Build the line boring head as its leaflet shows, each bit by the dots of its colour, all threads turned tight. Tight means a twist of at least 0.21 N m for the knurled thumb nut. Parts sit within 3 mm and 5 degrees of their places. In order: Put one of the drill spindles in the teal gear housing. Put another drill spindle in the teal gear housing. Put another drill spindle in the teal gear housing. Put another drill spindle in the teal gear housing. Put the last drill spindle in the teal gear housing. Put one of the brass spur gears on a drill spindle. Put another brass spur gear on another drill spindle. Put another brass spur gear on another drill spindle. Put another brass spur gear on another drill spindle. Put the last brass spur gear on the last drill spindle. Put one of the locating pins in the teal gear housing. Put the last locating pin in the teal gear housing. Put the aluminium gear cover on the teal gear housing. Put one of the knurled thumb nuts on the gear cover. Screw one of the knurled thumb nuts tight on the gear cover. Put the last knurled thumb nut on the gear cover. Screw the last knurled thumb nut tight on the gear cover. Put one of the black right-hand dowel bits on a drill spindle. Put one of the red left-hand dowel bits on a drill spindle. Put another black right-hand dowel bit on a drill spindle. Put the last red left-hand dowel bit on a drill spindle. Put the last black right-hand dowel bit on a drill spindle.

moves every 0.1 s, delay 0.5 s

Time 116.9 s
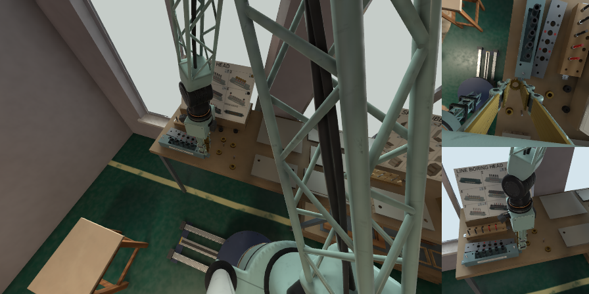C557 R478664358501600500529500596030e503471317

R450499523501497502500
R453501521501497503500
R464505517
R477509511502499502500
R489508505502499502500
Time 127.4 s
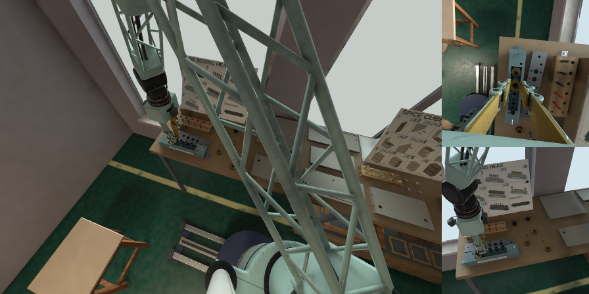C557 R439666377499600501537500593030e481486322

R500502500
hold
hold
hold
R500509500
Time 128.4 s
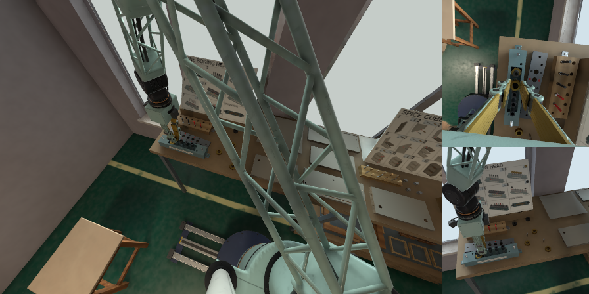C557 R439668377499600501536499593030e481487322

hold
R500499501
R500488500
R500476499
R500467500
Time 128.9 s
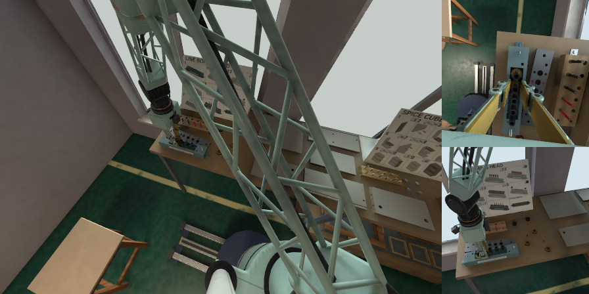C557 R439677377500600499536500593036e477494327

R501465500500500500504
R508475499500499500500
R519490497499496500500
R533503495499493499500
R545507493500491499500
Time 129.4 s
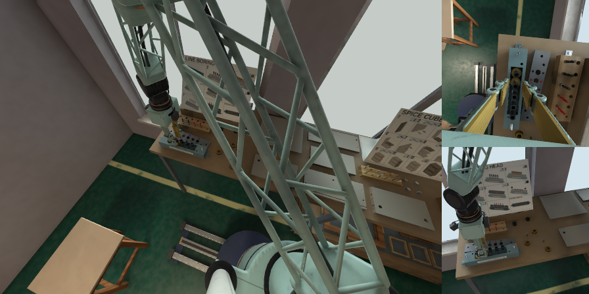C557 R439670377500600500536500593040e479490324

R551508491500490500500
R553510492499490500500
R554510492499489499500
R554509491500489498500
R553510491500489498500
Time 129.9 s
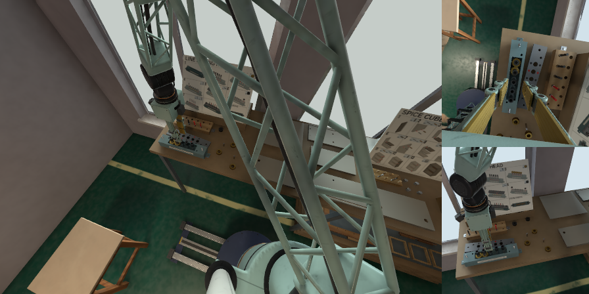C557 R449663375500600500529500596044e487481320

R552513491500490499500
R545523493499491499500
R537531494499493498500
R521531497500496498500
R509524498500498498500
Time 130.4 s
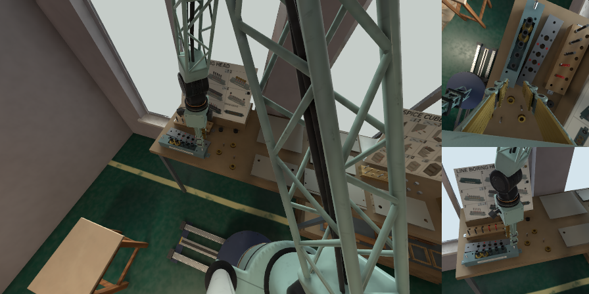C557 R479668371499600501509499600044e502477324

R501513500
hold
hold
hold
R500504499
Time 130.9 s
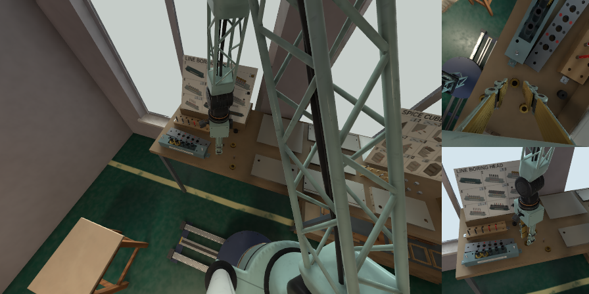C557 R498681367498600500496500600044e511483335

R500508499
R500510500
R500508500
R500504499
hold
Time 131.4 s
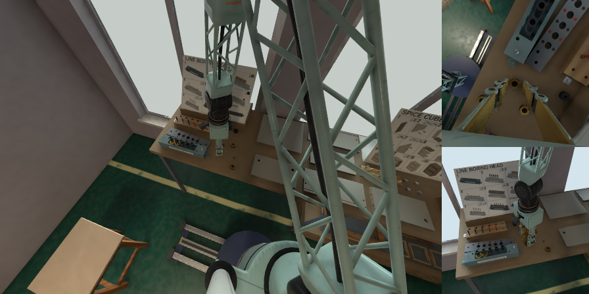C557 R498683368500600500496500600044e510485337

R500500500
R500500500500500500460
R500500500500500500460
R500500500500500500460
R500500500500500500462
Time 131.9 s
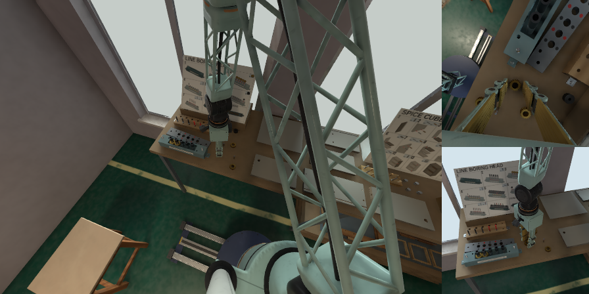C557 R498687367500600500496500600044e509488340

hold
hold
R500499500
R500490500
R498479500
R491466501500501500500
